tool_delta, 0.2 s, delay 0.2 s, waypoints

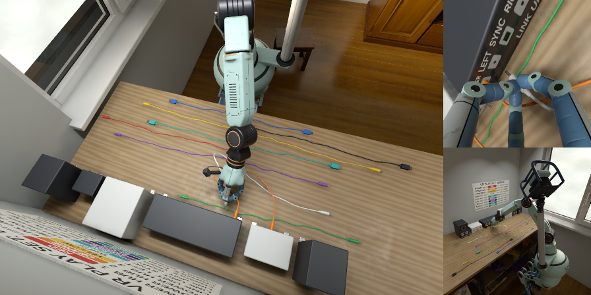R -28 819 171, -21 78 -59, 26 62 74, 0, tips 0 -3 141, 10 2 144, -9 3 144. Base. Camera 1649, -5 91 41, 100 6 0

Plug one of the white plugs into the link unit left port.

R501500501500500501524t500516488i470486474m530486475 B500500500
